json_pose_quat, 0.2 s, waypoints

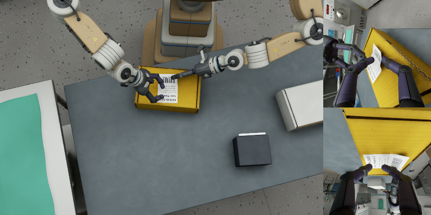R 458 -104 112, 2 56 -83, -100 3 0, 21, tips 0 -19 146, 0 18 147. L 395 -52 106, 13 -84 -53, -44 43 -79, 14, tips 0 17 147, 0 -14 147. Base. Camera 807 -81 1280, -24 -2 -97, -6 100 0
{"right": {"position": [0.458, -0.104, 0.112], "rotation": [0.209, -0.666, 0.686, 0.204], "gripper": 0.021, "thumb": [0.000, -0.019, 0.146], "index": [0.000, 0.018, 0.147]}, "left": {"position": [0.395, -0.052, 0.106], "rotation": [0.054, 0.230, -0.843, 0.484], "gripper": 0.014, "thumb": [0.000, 0.017, 0.147], "index": [0.000, -0.014, 0.147]}, "base": [0.000, 0.000, 0.000]}

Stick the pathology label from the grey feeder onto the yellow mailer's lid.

{"right": {"position": [0.457, -0.103, 0.099], "rotation": [0.211, -0.666, 0.686, 0.202], "thumb": [0.000, -0.020, 0.146], "index": [0.000, 0.019, 0.147]}, "left": {"rotation": [0.051, 0.226, -0.844, 0.483], "gripper": 0.013, "thumb": [0.000, 0.016, 0.146]}, "base": [0.000, 0.000, -0.001]}
